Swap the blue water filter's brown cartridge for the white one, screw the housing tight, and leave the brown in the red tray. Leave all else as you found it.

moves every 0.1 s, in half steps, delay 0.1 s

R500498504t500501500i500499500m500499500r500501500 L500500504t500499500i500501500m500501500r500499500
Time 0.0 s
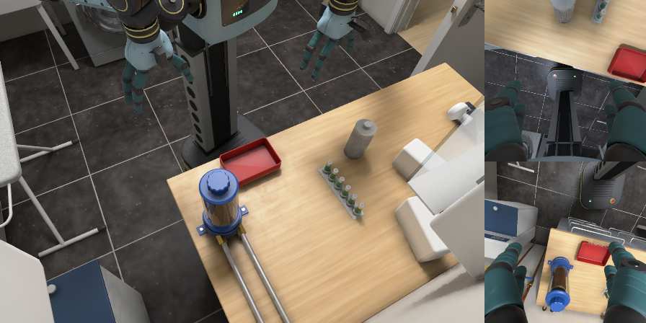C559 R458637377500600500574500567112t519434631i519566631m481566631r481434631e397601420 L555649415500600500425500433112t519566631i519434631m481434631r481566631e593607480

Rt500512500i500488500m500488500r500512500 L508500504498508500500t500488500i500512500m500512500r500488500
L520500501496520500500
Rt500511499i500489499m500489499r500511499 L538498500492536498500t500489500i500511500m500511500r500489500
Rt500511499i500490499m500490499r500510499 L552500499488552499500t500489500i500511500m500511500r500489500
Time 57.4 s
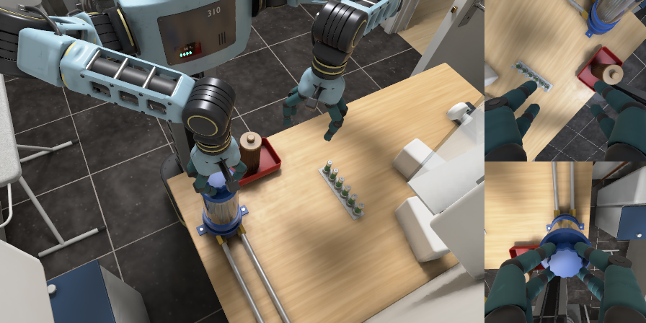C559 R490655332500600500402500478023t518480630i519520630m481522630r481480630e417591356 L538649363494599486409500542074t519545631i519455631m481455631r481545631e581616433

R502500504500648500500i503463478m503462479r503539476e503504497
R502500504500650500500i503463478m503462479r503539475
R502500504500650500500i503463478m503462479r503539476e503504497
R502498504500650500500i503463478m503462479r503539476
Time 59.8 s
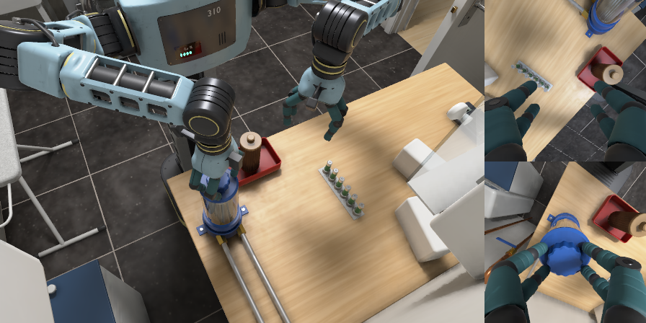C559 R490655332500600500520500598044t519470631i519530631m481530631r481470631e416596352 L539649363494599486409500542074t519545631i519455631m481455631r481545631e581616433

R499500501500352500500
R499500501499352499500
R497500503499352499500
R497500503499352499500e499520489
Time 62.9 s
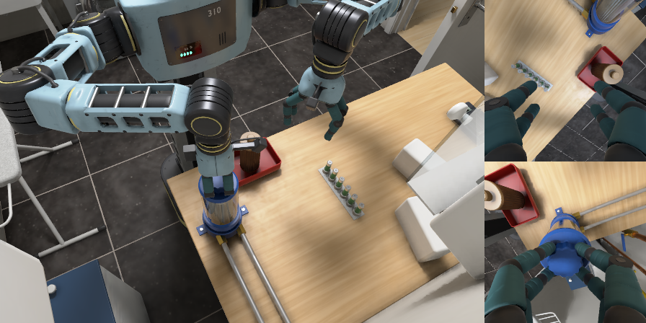C559 R490655332500600500512500401024t520480630i519520630m481521630r481479630e415610346 L539649363494599486409500542074t519545631i519455631m481455631r481545631e581617433

R497500500501634499500t499523490i500466481m500466482r500536481e500484506
R497500500500646500500t499524489i500464479m500464480r500537479
R497500500500648500500i500465480
R497500500500650500500m500465481
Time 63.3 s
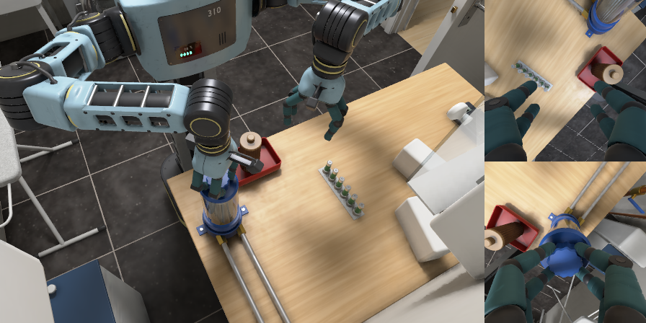C559 R490656332500600500439500421023t519480630i519519630m481521630r481479630e414608347 L539649363494599486409500542074t519545631i519455631m481455631r481545631e581617433

R497500500499648499500e500480508
R497500500500648500500
R497500500500648500500
R497500500500648500500
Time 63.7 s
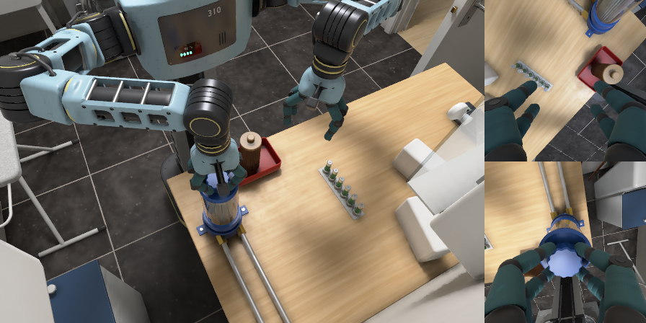C559 R489656332500600500400500509023t519480629i519520630m481521630r481479630e414604348 L539649364494599486409500542074t519545631i519455631m481455631r481545631e581617433

R499500501500648500500e503476511
R499500501500648500500
R497500500500648500500
R497500500500648500500
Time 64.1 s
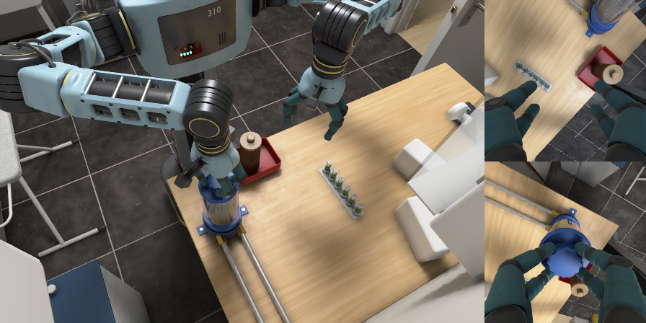C559 R489656332500600500435500576023t519480629i519520630m481521630r481479630e414601350 L538649363494599486409500542074t519545631i519455631m481455631r481545631e581616433

R499500499500648500500e508476515
R499500499500648500500
R499500499500650500500
R499500499500650500500
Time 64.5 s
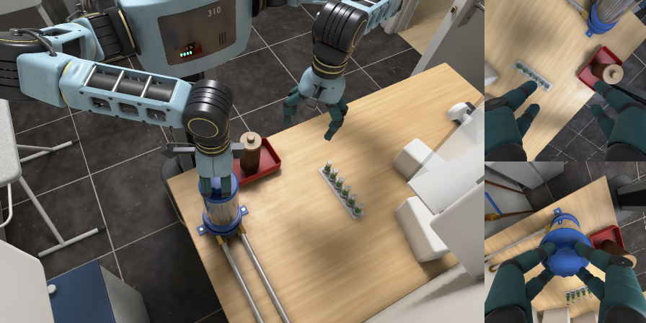C559 R489656332500600500519500598023t519481629i519520630m481521630r481480630e415596352 L539649364494599486409500542074t519545631i519455631m481455631r481545631e580617433

R499500499500648500500
R499500499500642500500e514470521
R499498499500614500500
R499498499500578500500t499517493i500472486m500472487r500529486
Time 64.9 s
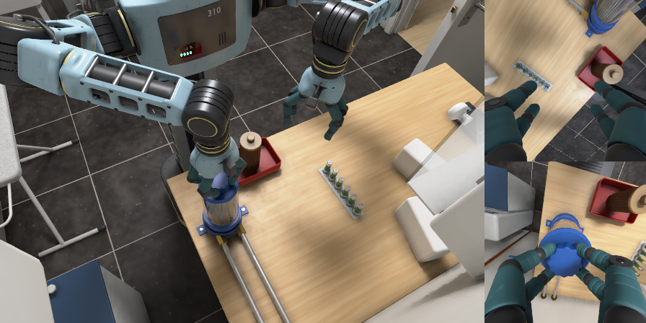C559 R489656332500600500587500549023t519481629i519520630m481521630r481480630e417592356 L539649364494599486409500542074t519545631i519455631m481455631r481545631e580617433

R499498499500546500500t500506498i500490497m500490497r500510497
R499498499500526500500t500499500i500501500m500501500r500499500
Rt500497500i500503500m500503500r500497500
R497500500500496500500t500496500i500504500m500504500r500495500
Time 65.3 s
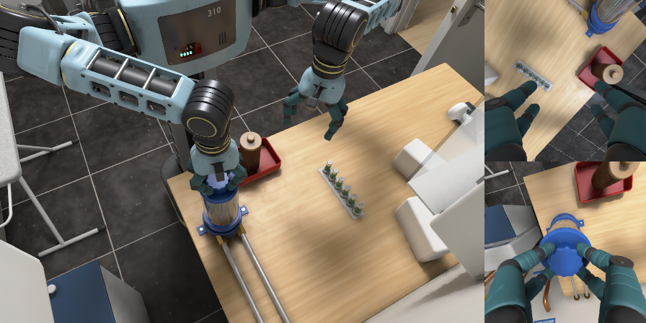C559 R489656332500600500598500522027t520479630i519522630m481523630r481478630e417590357 L539649363494599486409500542074t519545631i519455631m481455631r481545631e580617433

R497500500500452500500t499493500i500508500m500506500r500493500
R499500501500402500500t499492501i500508500m500507500r500493500
R499498501500368500500m500504501r500496501
R499498501500356500500t500498501i500502501
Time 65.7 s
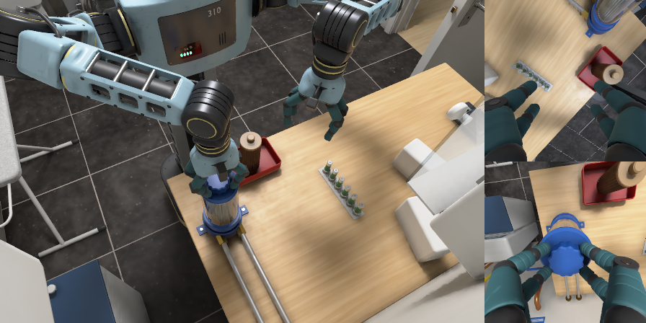C559 R489656331500600500578500562044t519470630i519530630m481530631r481471630e416593354 L539649363494599486409500542074t519545631i519455631m481455631r481545631e580617433

R497500503499352501500
R499500504499352499500e496524483
R500500503499352499500
R499498501500352500500
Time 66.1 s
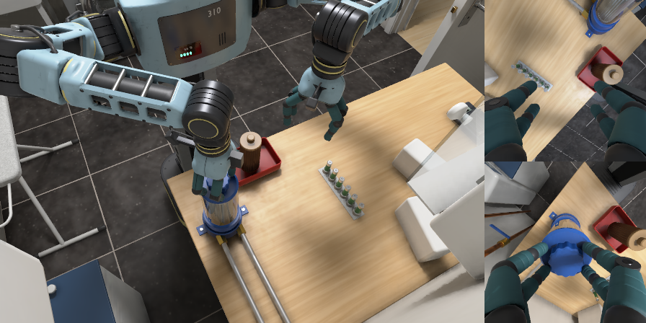C559 R489656332500600500501500600044t519470631i519530631m481530631r481470631e415598351 L539649363494599486409500542074t519545631i519455631m481455631r481545631e581616433

R499500501499352501500
R499500501500352500500
R499500501499352499500e498520490
R497498503499352499500
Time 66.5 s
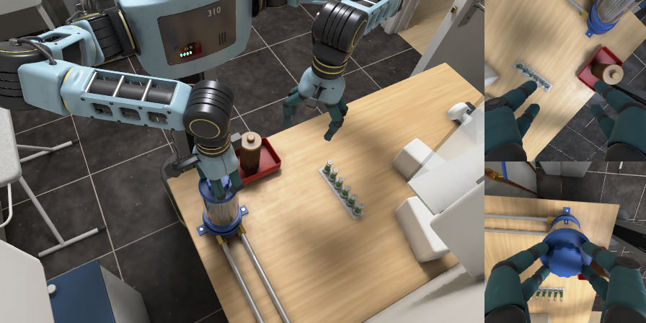C559 R489656331500600500430500572044t519470631i519530631m481530631r481470631e415602349 L539649363494599486409500542074t519545631i519455631m481455631r481545631e581617433

R497498503499352499500
R497498503500352500500
R499500501500352500500
R499500501500352500500e504516493
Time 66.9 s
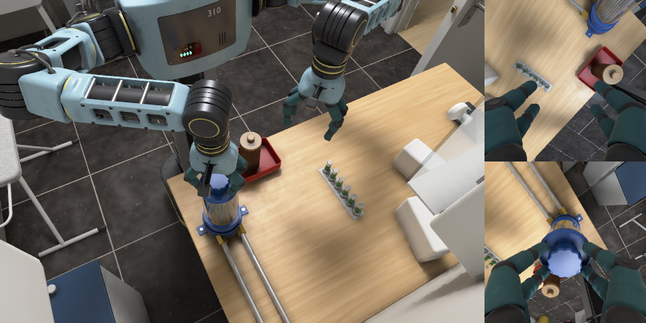C559 R489656332500600500402500480044t519470631i519530631m481530631r481470631e414606347 L538649363494599486409500542074t519545631i519455631m481455631r481545631e581617433

R500500503500352500500
R500498503499352499500
R500498503499352499500
R497500503500358500500
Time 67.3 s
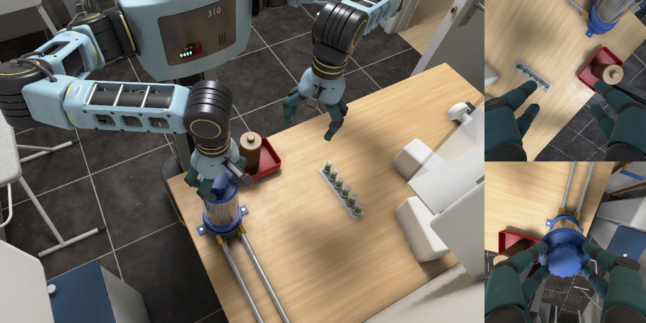C559 R489656332500600500454500411044t519470631i519530631m481530631r481470631e414609346 L539649363494599486409500542074t519545631i519455631m481455631r481545631e581617433

R497500500500378500500e504512496
R499500501500406500500t500505500i500495500m500495500r500505500
R499500501500440500500
R499498501500466500500t500505500i500494500m500495500r500505500
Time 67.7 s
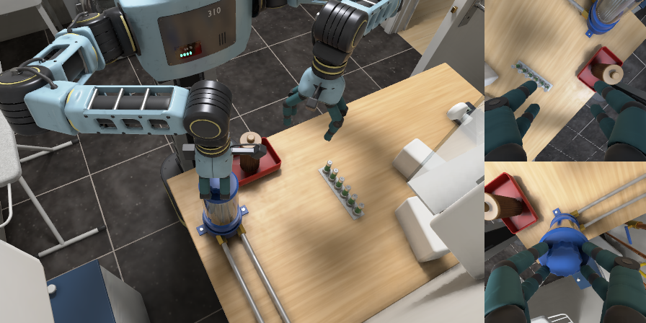C559 R489656331500600500511500401040t519472631i519528631m481528631r481472631e414611345 L539649363494599486409500542074t519545631i519455631m481455631r481545631e580617433

R499498501t500505500i500494500m500494500r500505500
Rt500499500i500494500m500494500r500505500
Ri500494500m500494500r500505500
Rt500501500i500498500m500498500r500502500
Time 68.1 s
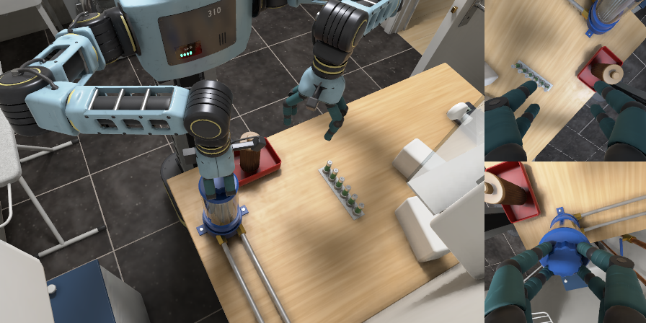C559 R489656332500600500521500402032t519474631i519522632m481522632r481476632e414611345 L539649363494599486409500542074t519545631i519455631m481455631r481545631e580617433

Rt500513496i500484494m500485494r500517494
Rt500523492i500470486m500471486r500532485
R497500503500526500500t499528487i500461477m500462477r500541476
R499498501500572500500t499526489m500463479r500539478
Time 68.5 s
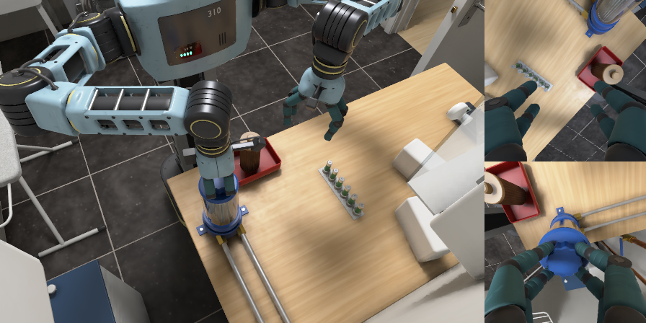C559 R489656332500600500517500401025t519478630i519520631m481519630r481479631e414611345 L539649363494599486409500542074t519545631i519455631m481455631r481545631e580617433

R499498501500616500500m500464479
R499498501500640500500e502480507
R499498501500648500500
R499498501500648500500
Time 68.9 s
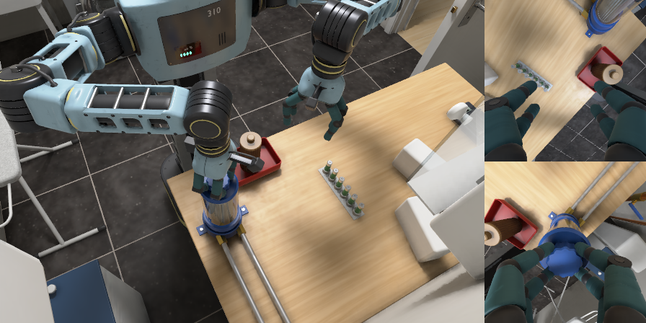C559 R489657332500600500445500416025t519479630i519519631m481519630r481479631e414608346 L538649363494599486409500542074t519545631i519455631m481455631r481545631e580617433

R499498501500648500500
R500498500500648500500
R500498500500648500500e502478510
R500498500500648500500
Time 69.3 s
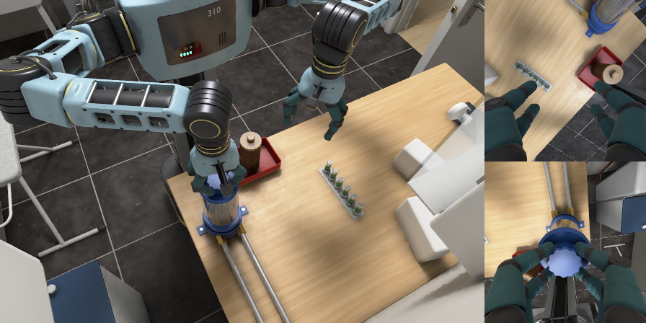C559 R489657332500600500401500490025t519479630i519520631m481519630r481479631e414606347 L538649364494599486409500542074t519545631i519455631m481455631r481545631e580617433

R499498499500648500500
R499498499500650500500
R499498499500650500500e506476511
R499498499500648500500
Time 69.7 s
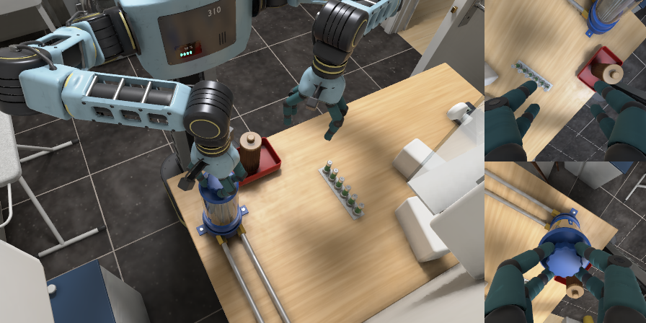C559 R489657332500600500430500571025t519479630i519520631m481519630r481480631e414602349 L539649364494599486409500542074t519545631i519455631m481455631r481545631e580617433

R499498499500648500500
R499498499500648500500
R497498497500648500500e508474515
R497498497500648500500
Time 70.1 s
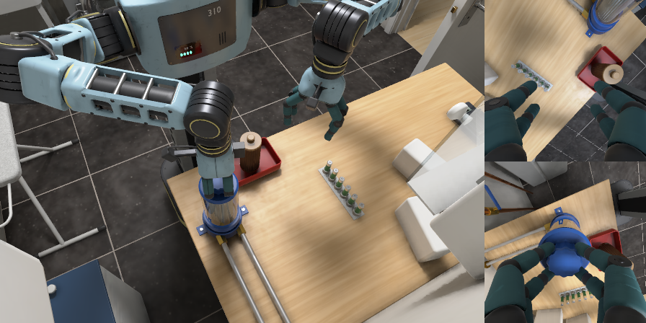C559 R490657332500600500522500598025t519479630i519520631m481519630r481480630e415598351 L539649363494599486409500542074t519545631i519455631m481455631r481545631e581616433

R496498499500648500500
R496498499500648500500
R496498499500636500500
R497498500500610500500
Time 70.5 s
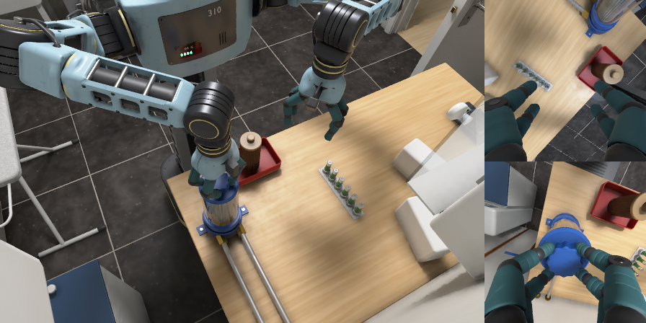C559 R490657332500600500588500548025t519479630i519520631m481519630r481480630e416593354 L539649363494599486409500542074t519545631i519455631m481455631r481545631e581616433

R497498500500578500500t499512496i500479492m500480492r500521492
R497498500500546500500t500501500i500501500m500501500r500501500e508488510
R497498500500524500500t500498500i500502500m500502500r500498500
R497498500t500496500i500503500m500503500r500496500
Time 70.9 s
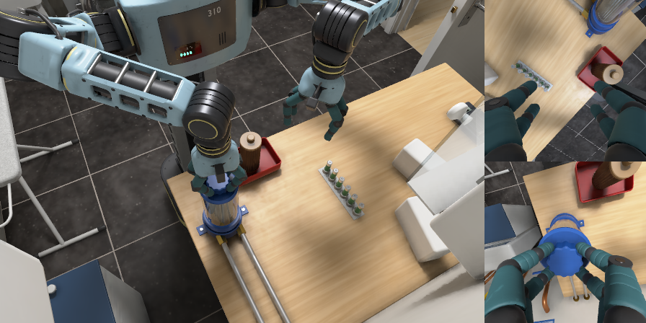C559 R489657332500600500598500521030t520477630i519523631m481522631r481478631e417591356 L539649363494599486409500542074t519545631i519455631m481455631r481545631e581617433

R499498501500476500500t500493500i500507500m500507500r500492500
R499498501500426500500t499491501i500508500m500509500r500491500
R497500503500384500500t499495501i500508500r500494500
R496500502500360500500t499499501i500503500m500503500
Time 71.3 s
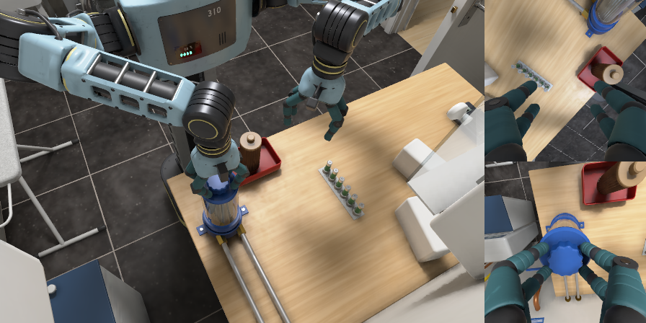C559 R489657332500600500578500562046t519469631i519531631m481530631r481470631e416593354 L539649363494599486409500542074t519545631i519455631m481455631r481545631e581617433

R497500503499354499500
R499498501499352499500i500499500e496526483
R499498501497352500500
R499500501499352501500
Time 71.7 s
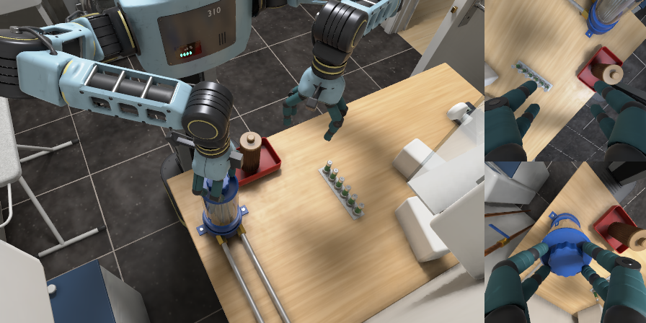C559 R489657331500600500501500600044t518470631i519530631m481530631r481470631e415598351 L538649363494599486409500542074t519545631i519455631m481455631r481545631e581617433

R499500501499352501500
R499500501500352500500e501522487
R497500503500352500500
R497500503500352500500
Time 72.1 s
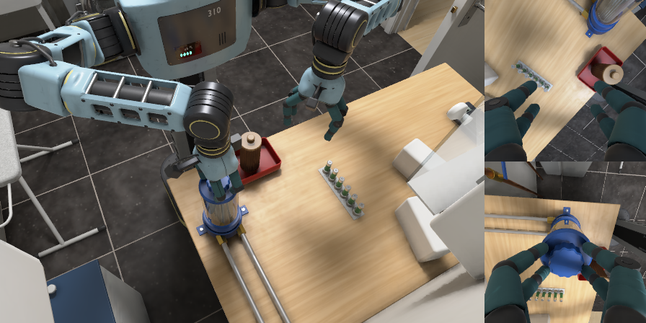C559 R489657331500600500423500564044t518470631i519530631m481530631r481470631e414602349 L539649363494599486409500542074t519545631i519455631m481455631r481545631e581616433

R499498504499352499500
R499498501499352499500
R499500501500352500500e501518493
R499500501500352500500
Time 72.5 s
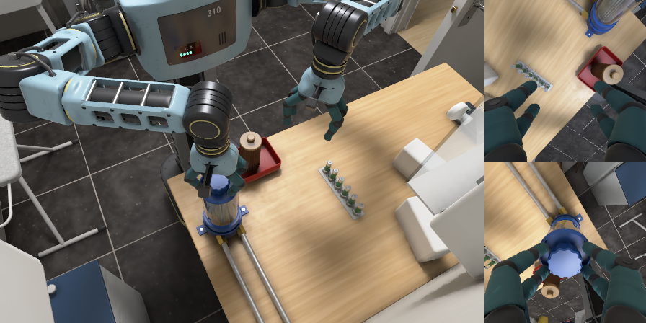C559 R489657331500600500402500480044t518470631i519530631m481530631r481470631e414606347 L538649363494599486409500542074t519545631i519455631m481455631r481545631e581616433

R500500503500352500500
R500498503499352499500
R499500501499352499500e504516493
R497498503500352500500
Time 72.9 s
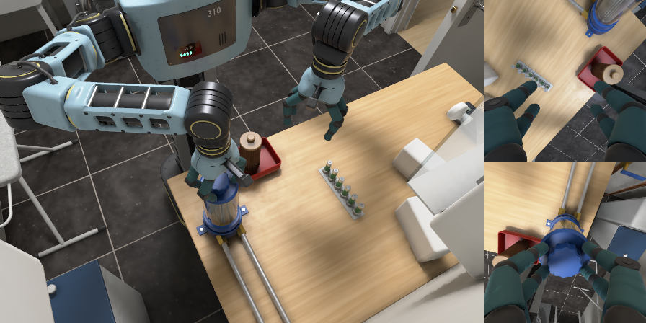C559 R490657332500600500445500417044t518470631i519530631m481530631r481470631e414609346 L539649363494599486409500542074t519545631i519455631m481455631r481545631e581617433

R497498503500366500500
R499498501500392500500
R499500501500424500500t500505500i500495500m500495500r500505500
R499500501500454500500
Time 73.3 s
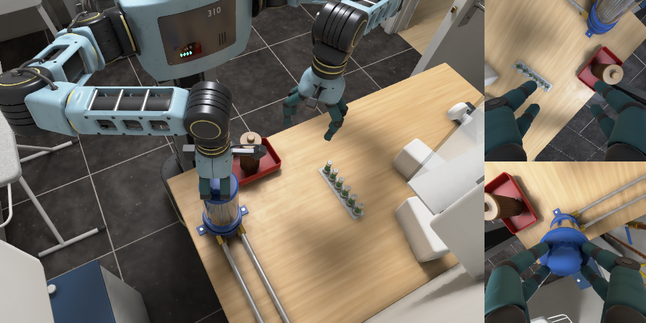C559 R489657332500600500511500401042t518471631i519529631m481529631r481470631e414611345 L538649363494599486409500542074t519545631i519455631m481455631r481545631e581617433

R499500501500476500500t500505500i500495500
Rt500501500i500495500m500495500r500505500
Ri500495500m500495500r500505500
Ri500495500r500505500
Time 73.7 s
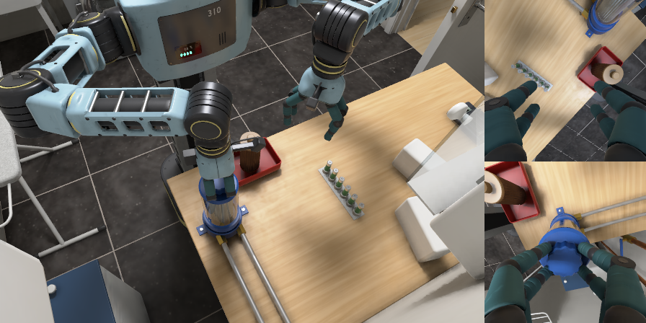C559 R489657332500600500521500402033t518474631i519523631m481523631r481476631e414612345 L539649363494599486409500542074t519545631i519455631m481455631r481545631e581616433

Ri500495500m500496500r500499500
Ri500500499m500495500r500499500
R497500503500508500500t500505499i500493498m500494499r500508498
R497500503500546500500t500516495i500477491m500479492r500525491
R497500503500590500500t500526489i500464481m500467482r500537481e502486504
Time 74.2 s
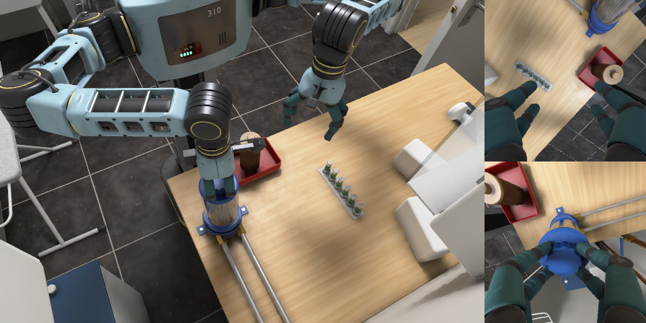C559 R489657332500600500513500401028t519476631i519521631m481520631r481478631e414612345 L539649363494599486409500542074t519545631i519455631m481455631r481545631e581617433

R499498501500624500500t500527488i500461477m500463478r500539478
R499498501500636500500
R499498501500640500500
R499498501499640499500e502482507
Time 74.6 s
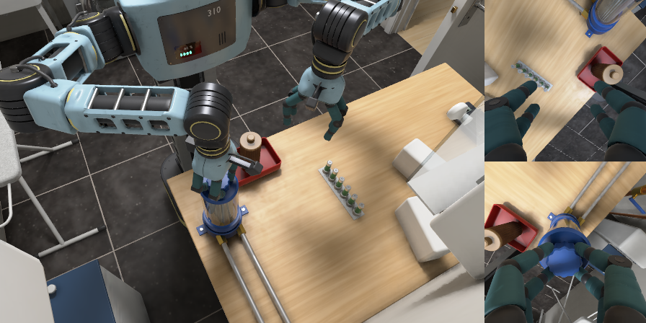C559 R489657332500600500433500426025t519478630i519519630m481518630r481479630e414609346 L538649363494599486409500542074t519545631i519455631m481455631r481545631e581616433

R500498500500640500500
R500498500500640500500
R500498500500640500500
R500498500500640500500e505478510
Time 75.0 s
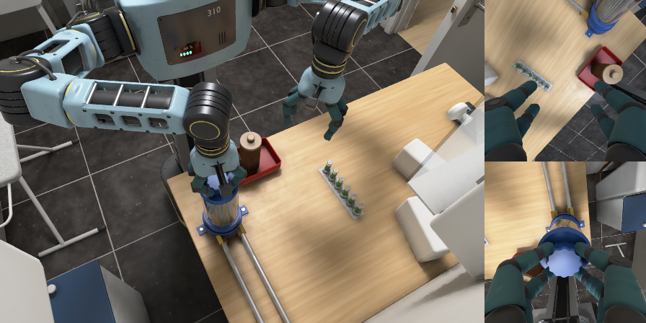C559 R489657332500600500400500491025t519478630i519519630m481518630r481479630e414606347 L538649364494599486409500542074t519545631i519455631m481455631r481545631e580617433

R501498499500638500500
R500498497500638500500
R500498497500640500500
R499498499500640500500
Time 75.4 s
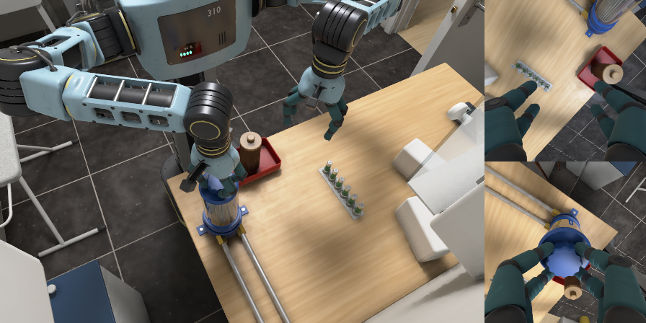C559 R489658332500600500434500575025t519479630i519520630m481518630r481480630e414603349 L539649364494599486409500542074t519545631i519455631m481455631r481545631e580617433

R497498497500640500500e505476513
R497498497500640500500
R497498497500640500500
R497498497500640500500
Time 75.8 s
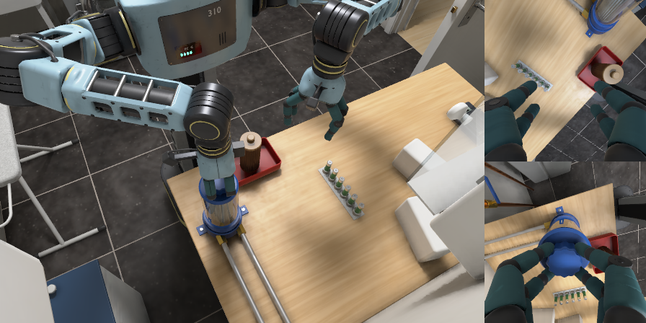C559 R490658332500600500501500600025t519479630i519520630m481518630r481480630e415599351 L539649364494599486409500542074t519545631i519455631m481455631r481545631e580617433

R496498499500640500500t499523490
R496498499500634500500e509472517
R496498499500614500500
R496498499500588500500
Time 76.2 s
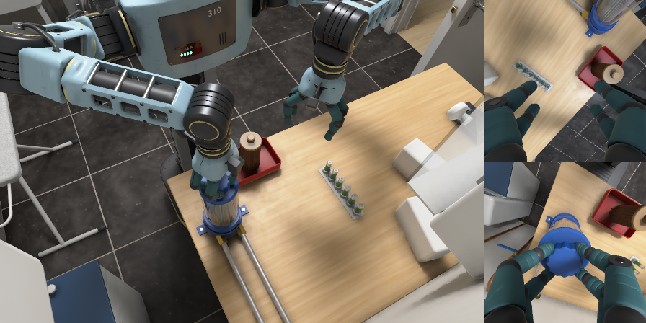C559 R490658332500600500572500570025t519478630i519520630m481518630r481480630e416595353 L539649363494599486409500542074t519545631i519455631m481455631r481545631e581616433

R496498499500562500500
R496496499500546500500
R496496499500532500500
R497496500500522500500
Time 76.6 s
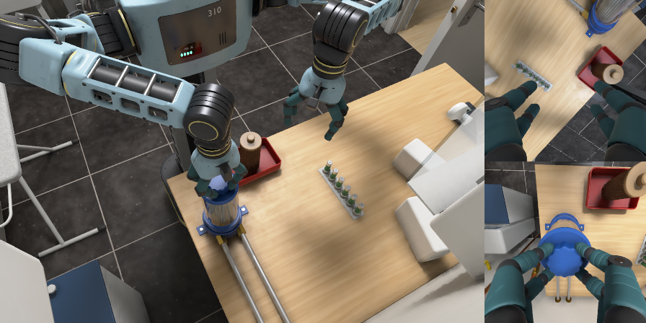C559 R490658332500600500589500545025t519478630i519520630m481519630r481480630e416593354 L539649363494599486409500542074t519545631i519455631m481455631r481545631e581617433

R497496500500514500500
Rt500524490i501462478m501463478r501536479
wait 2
R497496500500504500500t500512496i500479491m500479491r500520492
R497496500500500500500t499500500i500501500m500501500r500501500
